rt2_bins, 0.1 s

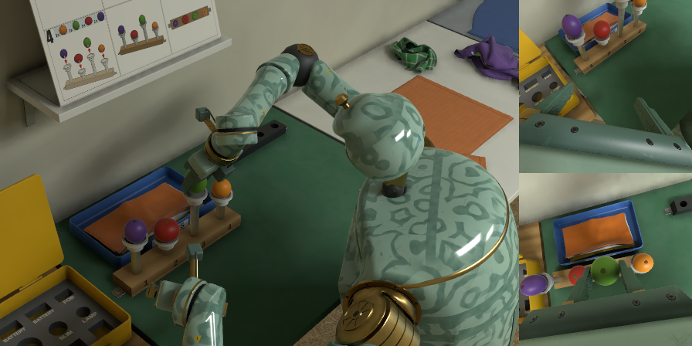R 533 -161 181, 43 -24 -87, -47 -88 1, 47. L 469 122 132, 34 -65 -68, -94 -22 -26, 110. Base. Camera 172 1055 1172, 15 -78 -60, -97 -24 7

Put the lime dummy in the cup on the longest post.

0 128 128 126 128 128 128 155 128 128 128 128 128 128 0 128 128 128
